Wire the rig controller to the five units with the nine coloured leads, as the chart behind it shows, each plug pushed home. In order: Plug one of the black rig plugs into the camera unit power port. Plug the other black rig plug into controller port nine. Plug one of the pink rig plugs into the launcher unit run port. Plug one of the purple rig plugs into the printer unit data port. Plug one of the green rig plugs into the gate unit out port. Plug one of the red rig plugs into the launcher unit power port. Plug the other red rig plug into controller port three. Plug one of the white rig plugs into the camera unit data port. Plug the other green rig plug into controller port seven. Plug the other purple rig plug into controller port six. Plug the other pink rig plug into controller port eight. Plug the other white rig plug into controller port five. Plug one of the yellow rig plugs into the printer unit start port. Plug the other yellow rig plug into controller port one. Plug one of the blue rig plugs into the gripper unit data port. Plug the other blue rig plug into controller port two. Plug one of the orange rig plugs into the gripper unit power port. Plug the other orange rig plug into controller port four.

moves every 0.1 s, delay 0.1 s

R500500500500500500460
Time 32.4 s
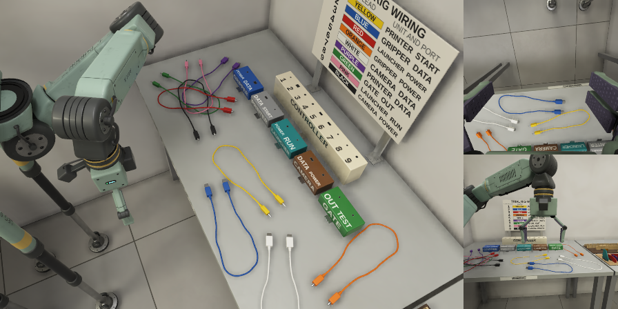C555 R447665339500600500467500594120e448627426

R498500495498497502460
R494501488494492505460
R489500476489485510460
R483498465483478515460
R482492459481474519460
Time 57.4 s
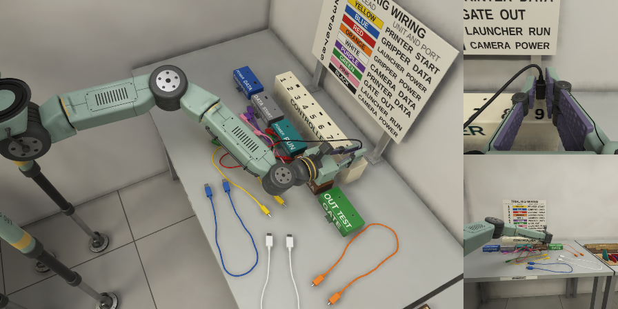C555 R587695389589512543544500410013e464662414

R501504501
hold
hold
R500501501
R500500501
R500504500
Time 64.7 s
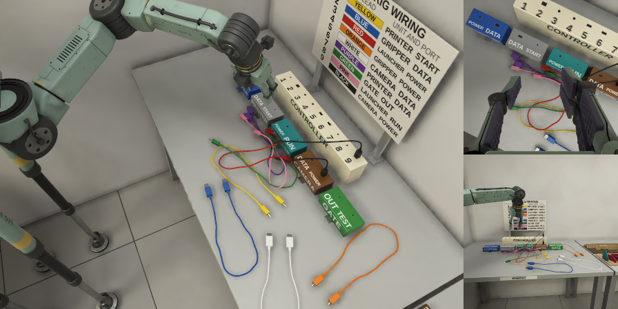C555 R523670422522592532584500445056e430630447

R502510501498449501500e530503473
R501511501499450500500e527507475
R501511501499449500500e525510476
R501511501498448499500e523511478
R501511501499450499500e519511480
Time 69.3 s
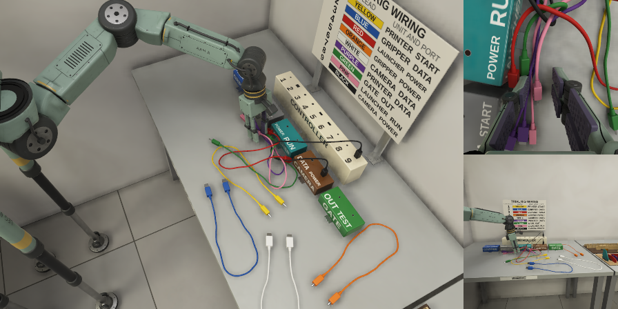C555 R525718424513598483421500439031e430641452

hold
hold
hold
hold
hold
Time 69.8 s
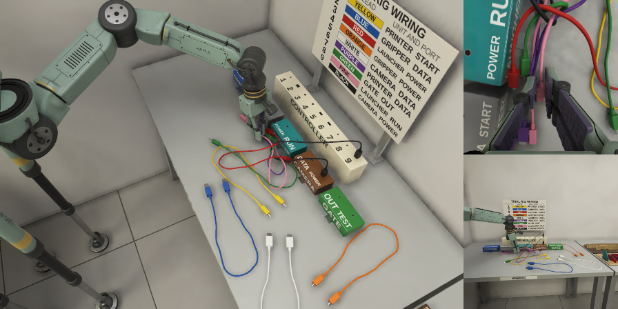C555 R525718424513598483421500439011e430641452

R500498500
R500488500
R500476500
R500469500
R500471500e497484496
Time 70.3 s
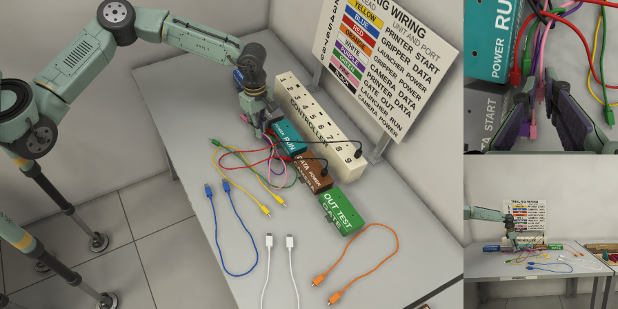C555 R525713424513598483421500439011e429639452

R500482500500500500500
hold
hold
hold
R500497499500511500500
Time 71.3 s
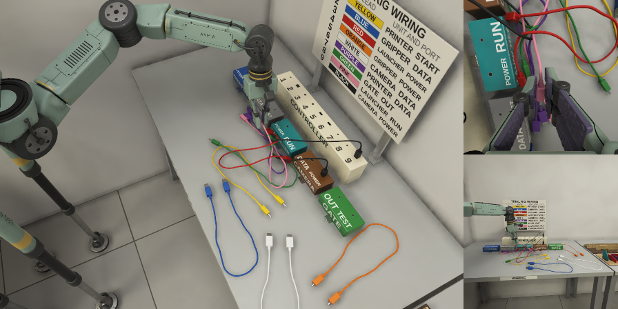C555 R525701423505598479402500480011e433639449

R502486497500550500500e525505479
R503486497500551500500e525503476
R503485497500551500500e524499474
R503485498501551500500
R502485498501551500500
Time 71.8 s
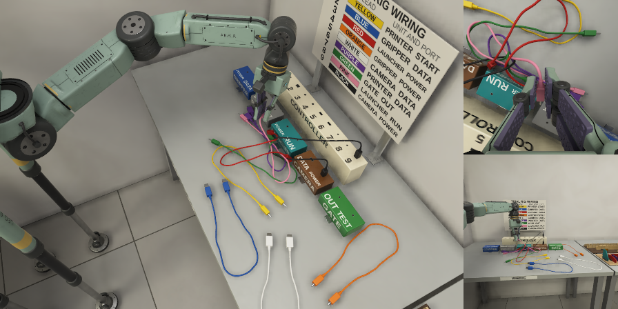C555 R526694422485597482424501565011e445641438

R503485498500551501500
R503485497500552501500e513493478
R503485497501551501500e509489481
R503484498501551500500e503488488
R503485498500551500500e500490494
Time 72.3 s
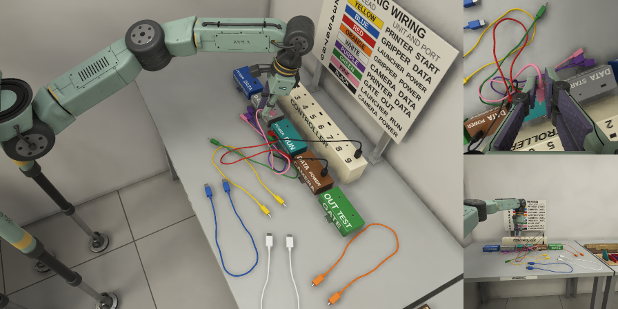C555 R528686421476597501504500600011e453638427

R504485498500552500500e496488499
R503486498500551501500e494488502
R503485498501551501500e490488506
R504486498501550501500e489489508
R505486496502550501500e489489508
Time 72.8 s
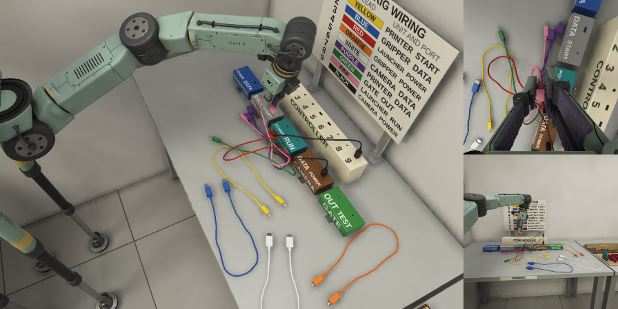C555 R529678420486597520581500559011e451633427

R506487494506550501500e490488507
R508493490513548500500e490488505
R511497486519546498500e491489505
R512502483524544494500e489497512
R512503483525541489500e488509521
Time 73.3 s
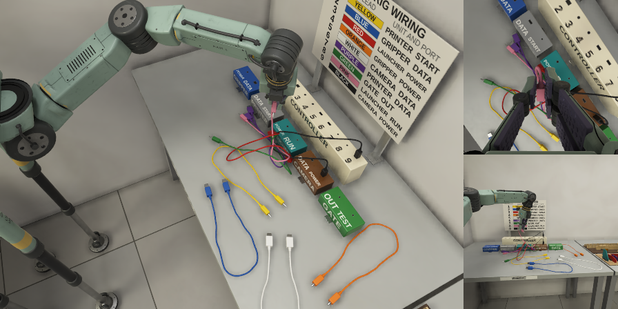C555 R533674415510591539597500476011e446627430

R512507484524541484500e485523532
R512510486522539480500e479524536
R511526491520533478500
R509543496518525477500
R508555500514516478500
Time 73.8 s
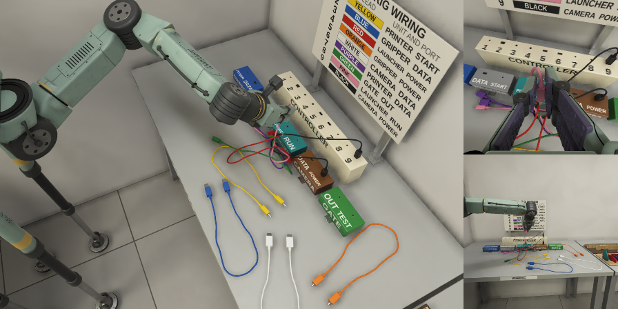C555 R539679408564560548560500420011e438635444

R509554502510510482500
R516542508506506487500
R524527512504503492500
R525513514501501496500
R521505511
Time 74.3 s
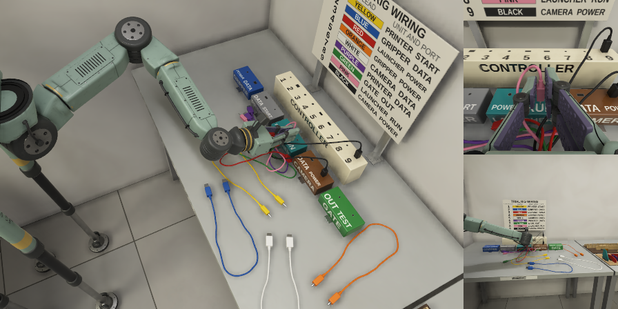C555 R547701410585531542544500410011e438652448

R512502507
hold
hold
hold
hold
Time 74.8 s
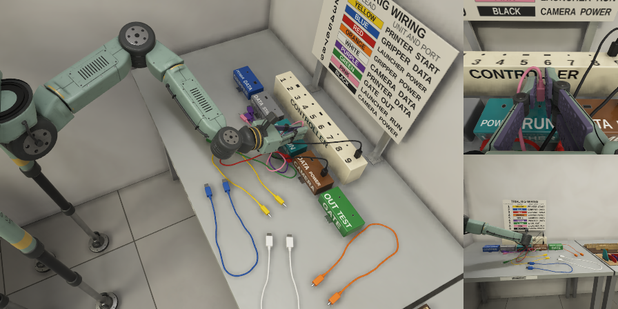C555 R552703413586530542544500410011e439654448

hold
hold
hold
hold
hold
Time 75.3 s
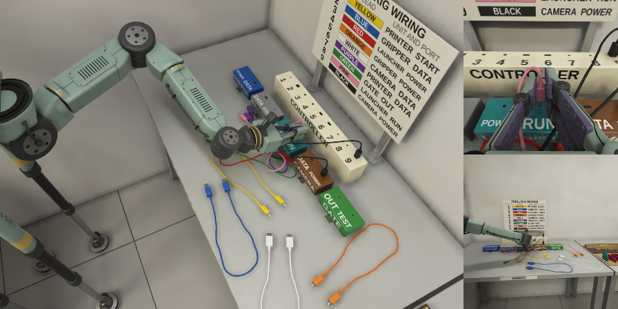C555 R552703413586530542544500410011e439654448

hold
R500504501
R501508501500501501500
R501511501
R500511500
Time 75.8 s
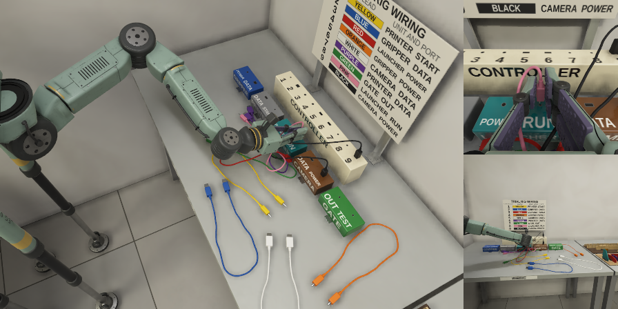C555 R552704413586530541543500410011e439655448

R500515501
R501517501
R500518501
R501521501e504507497
R501521501e503503498
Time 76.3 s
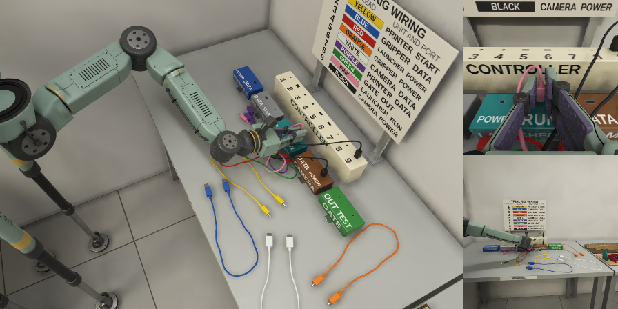C555 R552706413587527542543500410011e440657448

R501519501e502502498
R501513501
R501508501
R501506501
hold
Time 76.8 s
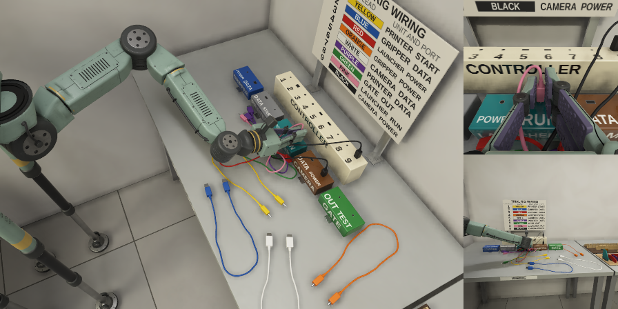C555 R552706413586528542543500410011e440656447

hold
R500503500499499499500
R500501500499499496500
R501505500500500496500
R501511500
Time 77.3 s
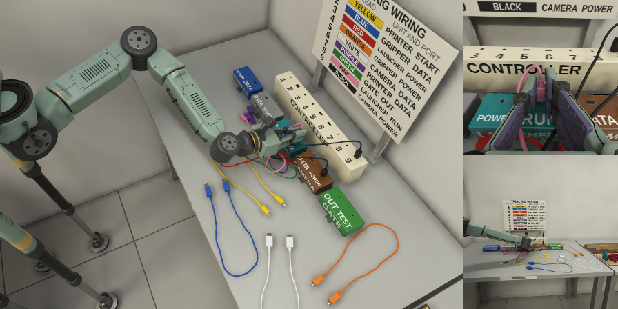C555 R552706413587526542544498410011e440657448

R502517500
R502521500
R501522500
R502520500
R502513500
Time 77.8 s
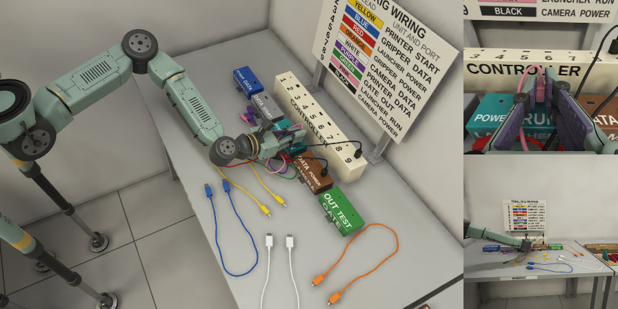C555 R552707413588521542544498410011e440660447

R502505500
R502504500
hold
hold
R501502500500500497500
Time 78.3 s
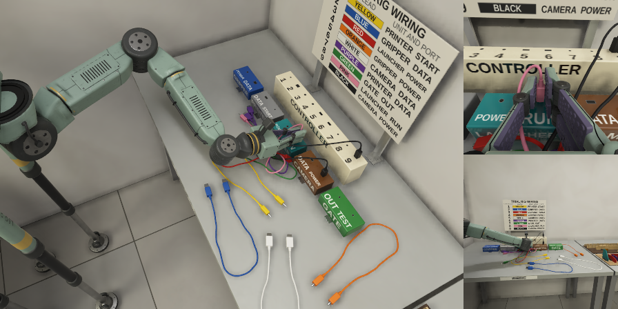C555 R552707413588524542544498410011e440659448

R500501499501500493500
R500504499501500494500
R501509500
R502514500
R502518500
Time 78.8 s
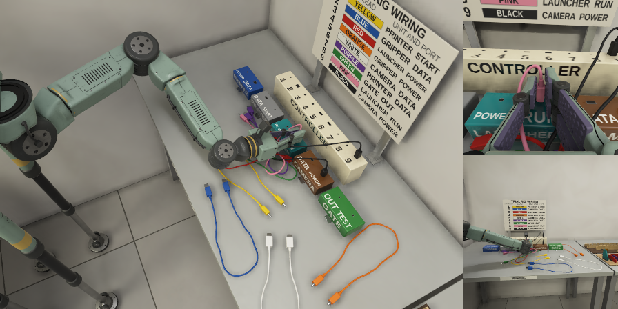C555 R551708413589517543544497410011e440662448

R502516500
R502515500
R502508500
R502501500
R502500500
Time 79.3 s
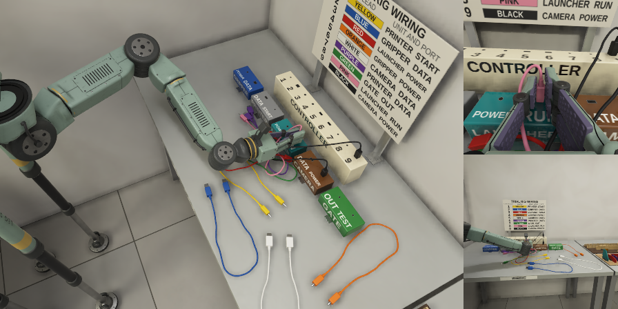C555 R552708413589515543544497410011e440663447

hold
hold
R501499499
R501498499
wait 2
R501499500500500499513
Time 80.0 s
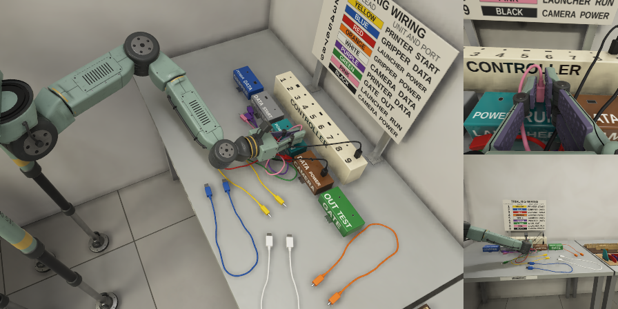C555 R552708413589518543544497410011e440662448

Re502497498
hold
R499500499
R492499496
R485495493498500503500e494497505
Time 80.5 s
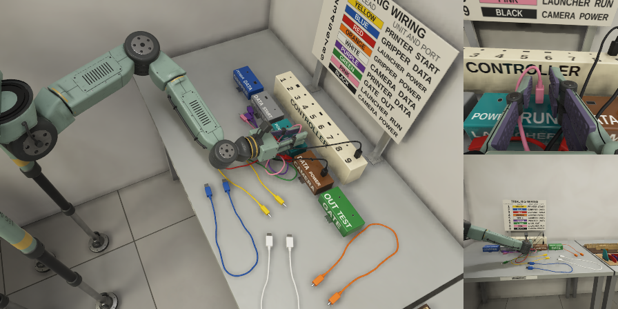C555 R552708413589517543544496410024e441661447

R479480491493500516500
R477464490488499530532e481495516
R480455491484497537500
R485461497482494537500e505486494
R491462500481488534500e520475479
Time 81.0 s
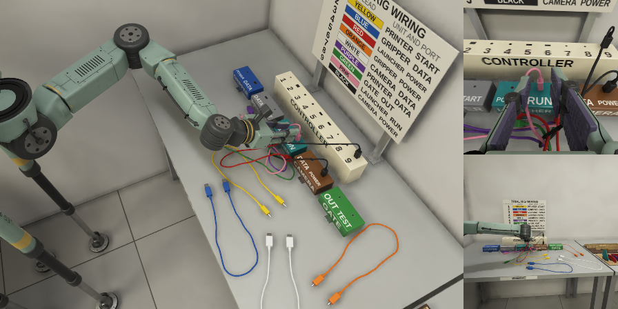C555 R542696409576552539547498412032e435657452

R493462505478480533500e528476469
R495463509476473530500
R494468512474468527500e529479461
R492477514476463520500e518476468
R489483517480456511500e510478480
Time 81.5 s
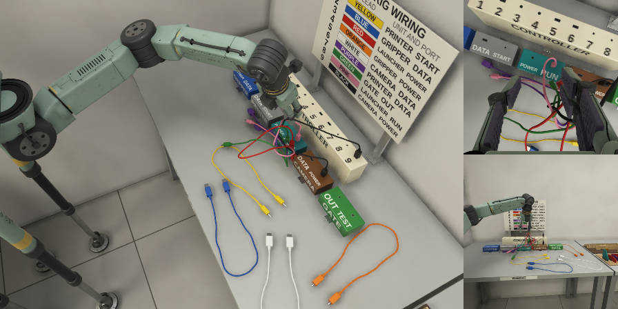C555 R539678412523594526576500435056e448645437

R487491517487453504500e501490495
R486498518490449502500e495496504
R487501518492450500500e490494511
R486500517493450499500e484496517
R485500516494451498500e481500521
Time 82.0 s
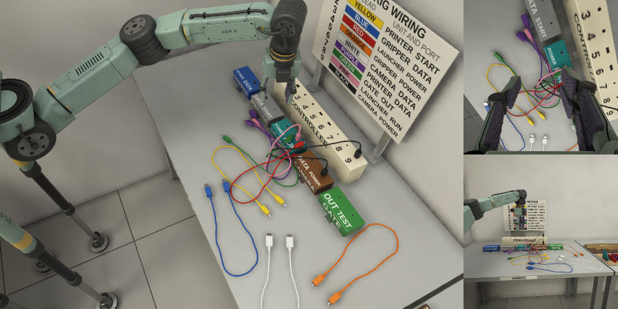C555 R533673421499600506599500514056e448638434

R485501516494450497500e479503524
R485502515495449496500e476503526
R486502513495450495500e473503526
R487505511496449494500e474502524
R488509510498449495500e478500519
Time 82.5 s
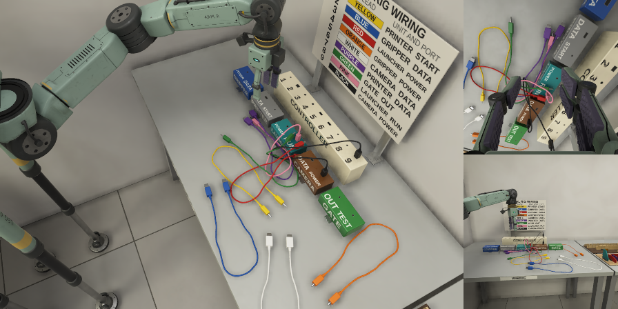C555 R525673428505600498552500585056e437639446

R490513508499449497500e481500514
R491515507500449497500e486499510
R493516506500450497500e490499507
R493516506501449498500e493497504
R494516506501449498500e497496501
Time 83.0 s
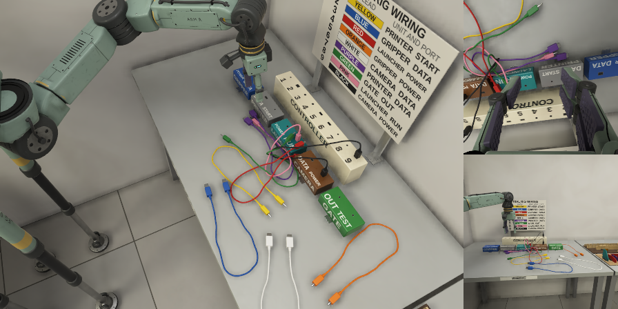C555 R520680432512599505466500594056e428639453

R495515506501450498500e499496499
R495516507502449498500e503498497
R496515508503450499500e506499495
R496517509503448499500e510499493
R496517509502449500500e510501493
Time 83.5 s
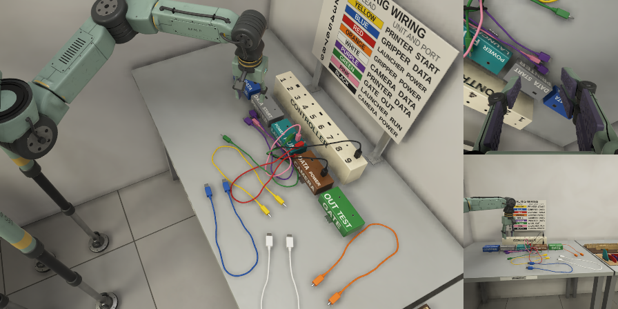C555 R517688436505599516405500531056e428637452

R497524508502451500500e511507494
R498536507502455500500e513516496
R500543505502463500500e511521498
R500539503501474500500e509519499
R500525501500487500500
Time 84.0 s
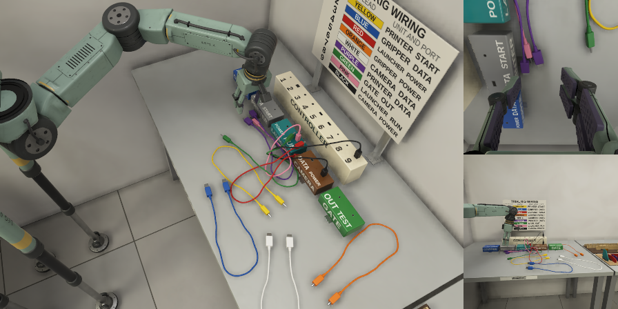C555 R516703440490598518413500451056e434643450

R499512500500495500500
hold
hold
hold
hold
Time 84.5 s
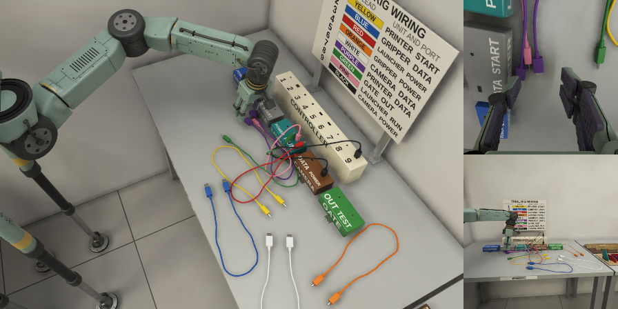C555 R516710440488598517419500441056e435646450

R501500500500500500468
hold
R500500500
hold
hold
hold
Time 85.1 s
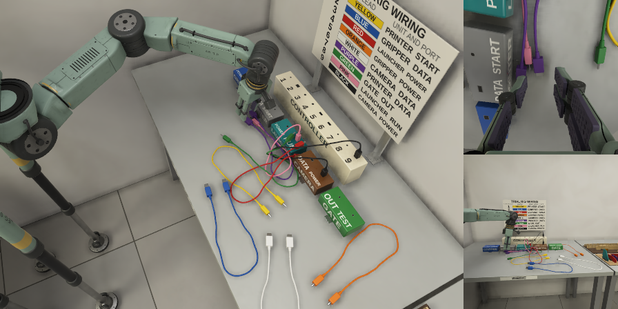C555 R516710440488598517419500441034e435646449

R500500500500500499500
R500505500500498494500
R501510499500496486500
R501518499500496479500
R500522498500496475500e462509526
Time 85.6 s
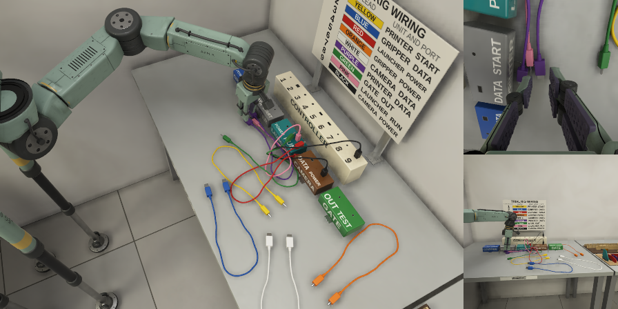C555 R516712440496598517421507439024e431647453

R499521497499497482500e472508518
R497515496
R495509495498500500500
R493504493498500503500
R492504492495500506500
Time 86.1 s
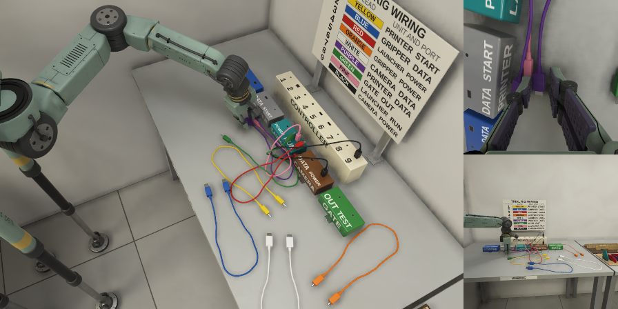C555 R515720438519597517428525436024e420650460

R493505493492501509500
R496505496490500513500
R501505499490500516500
R505506497497500516500
R507507493505500514500
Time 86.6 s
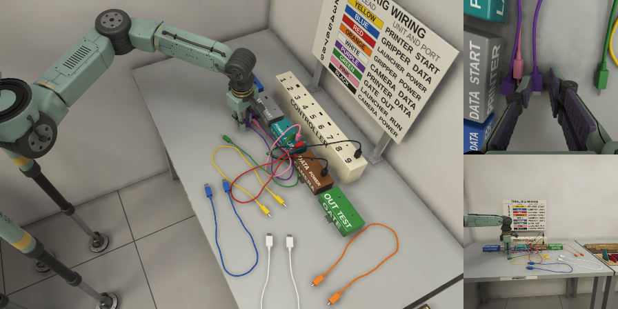C555 R514719437504600505425507434024e424652458

R506508490509500511500
R505509491508501509500e524496480
R503509493504501506500
R501509495500501503475
R500509496
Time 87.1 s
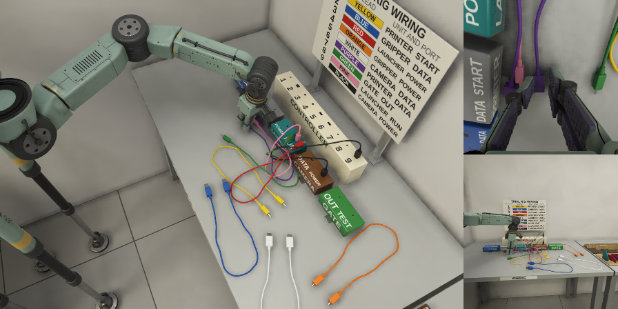C555 R516719435487598517425502434023e438650449

hold
hold
hold
hold
hold
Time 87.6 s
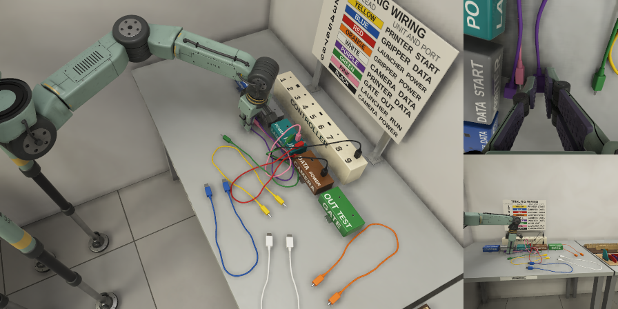C555 R516719435488598517425502434010e438650448

hold
R499507501
R499506501
hold
R501501500500500500500
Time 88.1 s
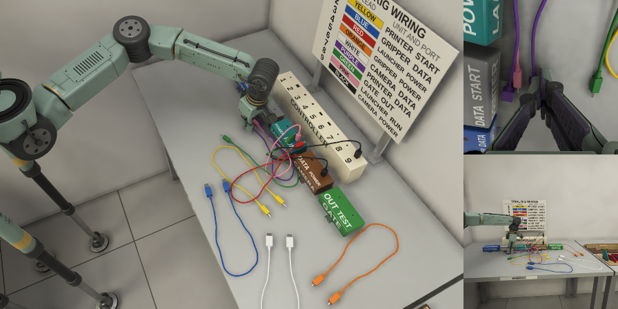C555 R516719433487598516425501434000e438650448

hold
hold
hold
hold
R500497502500500501536
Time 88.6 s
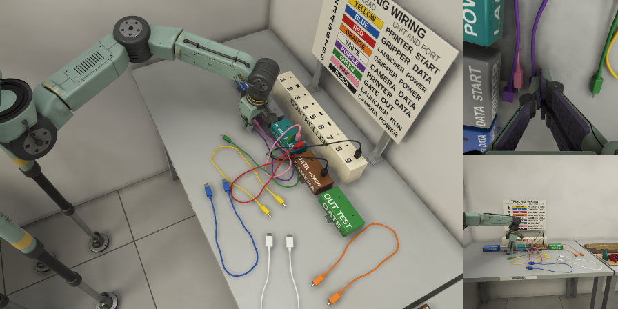C555 R517719433488598516425501434000e438650448

R500492504
R502485505
R502481507
R502483506500500501500
R501488505
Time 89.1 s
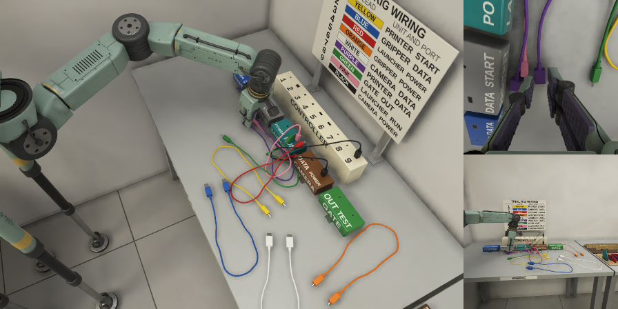C555 R517713436487598516425500434024e438648448

R501494502
hold
hold
hold
R499506495500497500496
R499512491500495500500
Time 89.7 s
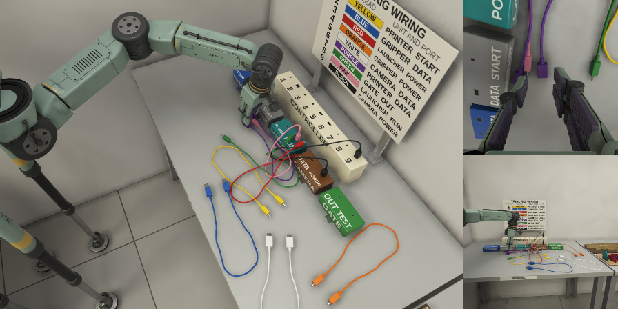C555 R517711437486598516425500434036e438647447

R499517492500496500500e503506499
R499519496500498500500e502506500
R499517499
R499513499
R498510499
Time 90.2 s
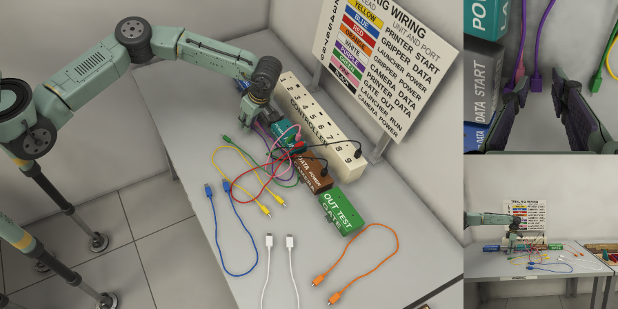C555 R517718434485598515428500430032e439650447

R498512498
hold
R500508499499500501467
hold
hold
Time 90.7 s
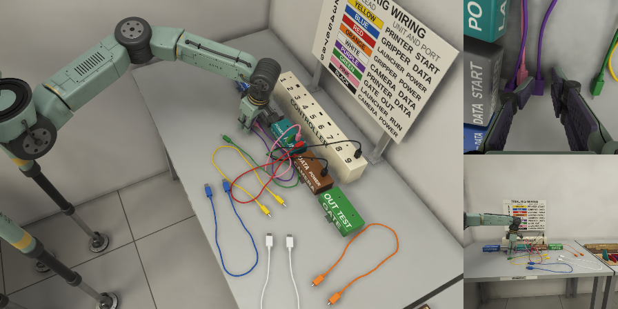C555 R517719434486598516429501430029e439651448

hold
hold
hold
hold
R498508499
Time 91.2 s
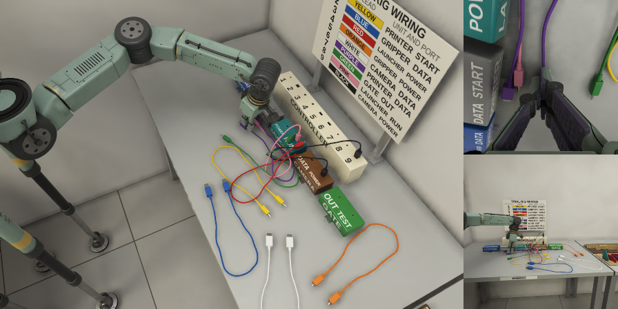C555 R517719434486598516429501430000e439650448

hold
hold
hold
R500501500500500500500
hold
hold
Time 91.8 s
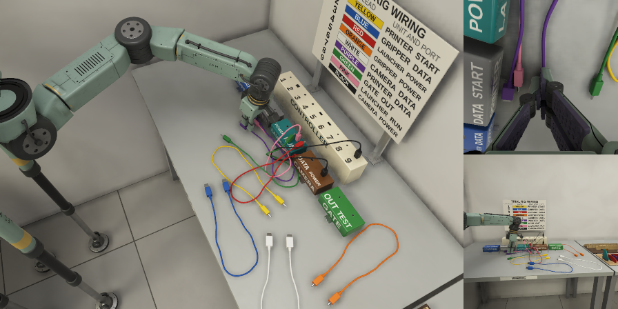C555 R517719434486598516429501430000e439651448

R500501500
hold
R500501500500500500538
R500497500
R500493500
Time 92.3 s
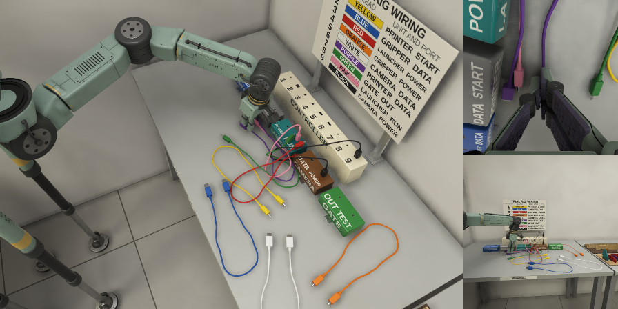C555 R517719434486598516429501430001e439651448

R499486501
R497481500499500501500
R497482500
R497487500
hold
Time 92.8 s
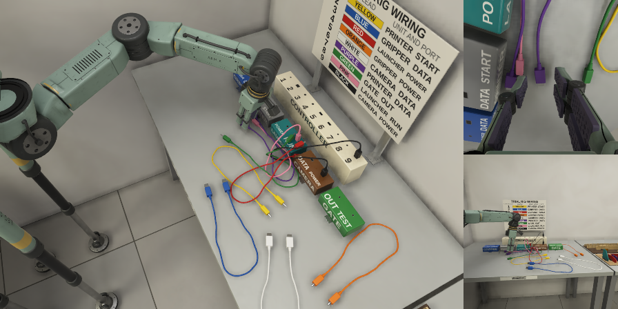C555 R516712434486598515429500430038e438648448

R499498500
hold
hold
R499500498500496500500
R499502495500492500500
R499511496500493500500e502503499
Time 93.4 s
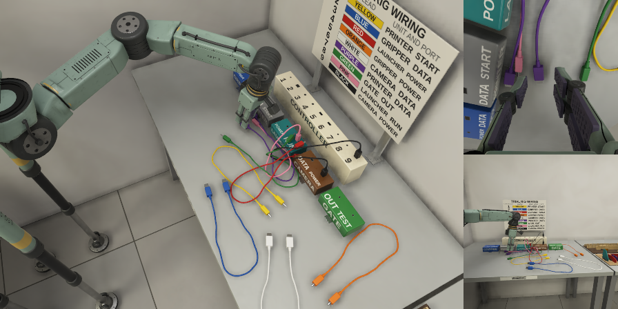C555 R515711433485598514431500427038e437647448

R500521498e502507500
R500523500
R500520500
R500513500
R500508499
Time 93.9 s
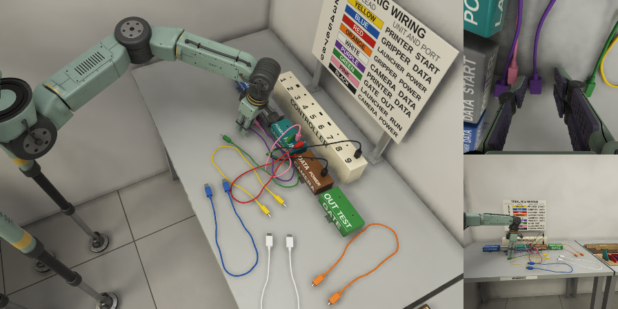C555 R515720432484598514435500424038e438651448

R500504500
R500503500500500500462
hold
hold
hold
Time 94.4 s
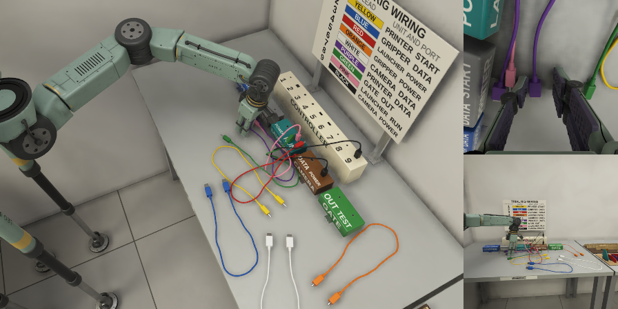C555 R515720432484598513434499425032e438652448

hold
hold
hold
hold
hold
